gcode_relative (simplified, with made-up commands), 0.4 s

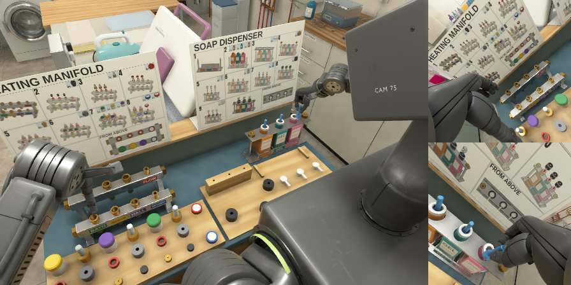R 562 -382 190, -1 0 -100, 100 0 -1, 0, tips 13 32 105, 14 49 105, 5 37 57, -8 35 51, -18 34 46. L 401 347 332, 0 0 -100, -100 0 0, 81, tips 13 10 103, 18 -89 104, 3 -90 105, -11 -90 102, -24 -88 86. Base. Camera -13 275 794, 64 -33 -69, -46 -89 1

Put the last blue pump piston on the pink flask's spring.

T1 G91 G1 X11.2 Y-3.1 Z-4.6
T2 G91 G1 X0.0 Y0.1 Z0.0
